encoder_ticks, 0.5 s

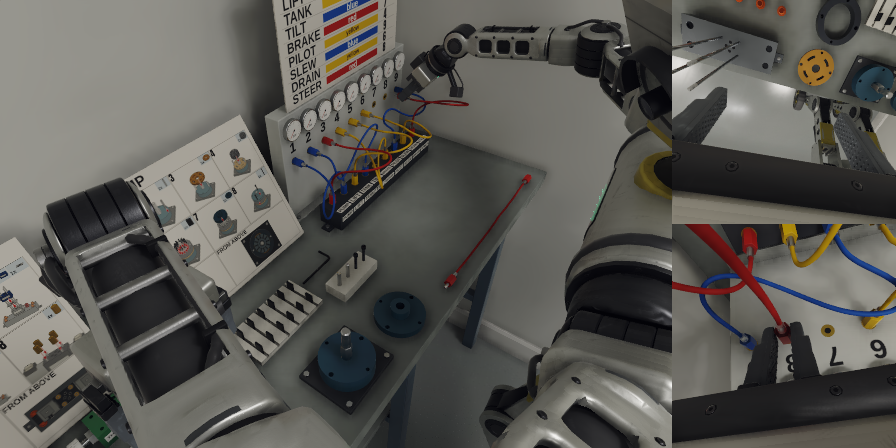R joints 90 62 -100 61 94 -42 1, 622 -508 179, 63 -3 -78, 3 100 -1, 15. L joints -16 118 21 100 117 -89 19, 386 406 317, 0 0 -100, 0 -100 0, 110. Torso joints 435. Base. Camera 117 502 735, 45 -60 -67, -82 -57 -4
3070,2754,910,2743,3115,1569,2058,15,1868,3390,2291,3186,3379,1040,2262,110,435,0,0,2048

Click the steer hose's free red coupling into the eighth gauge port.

3047,2708,899,2674,3153,1608,2031,0,1868,3389,2291,3187,3378,1041,2262,110,436,0,0,2048
